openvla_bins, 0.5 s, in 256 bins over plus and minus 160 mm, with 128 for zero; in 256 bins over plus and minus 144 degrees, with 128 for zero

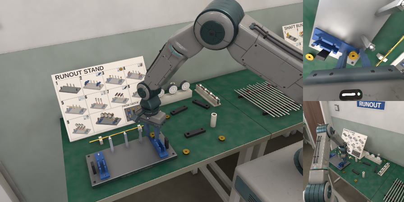R 3 141 924, 5 83 55, -84 -27 48, 35. Base. Camera 668, -6 -83 -55

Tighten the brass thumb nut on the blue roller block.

129 128 128 125 80 96 80 128 128 128
